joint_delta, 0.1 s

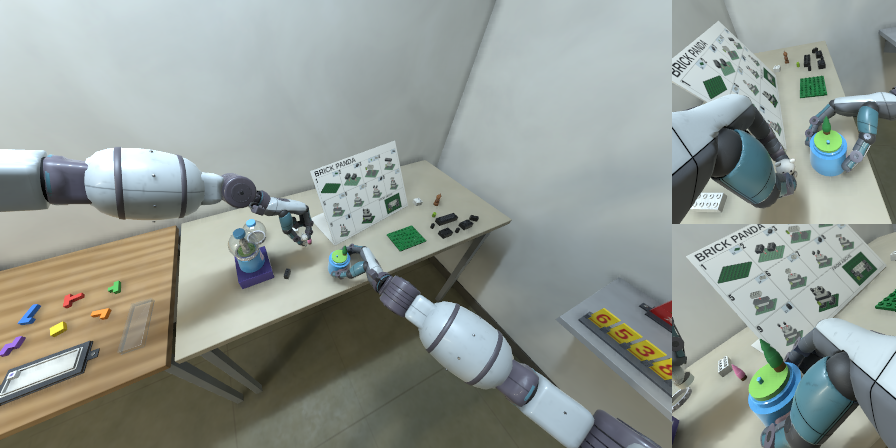R joints 30 37 -48 111 3 -30 107, 619 11 35, 23 83 -50, 96 -26 0, 72, tips 22 10 153, 30 101 155, 6 104 155. L joints 112 54 -122 107 106 -24 1, 634 136 144, -21 -24 -95, -74 68 -1, 0, tips 22 -45 153, 24 -75 155, 9 -56 78. Torso joints 531. Head 3 45. Camera 156 4 690, 71 4 -71, 5 -100 0

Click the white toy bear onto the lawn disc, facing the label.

R500500500500501500500485t501525498i500484498m500492499 L561485432540352550724499t502486495i502514496m500500500
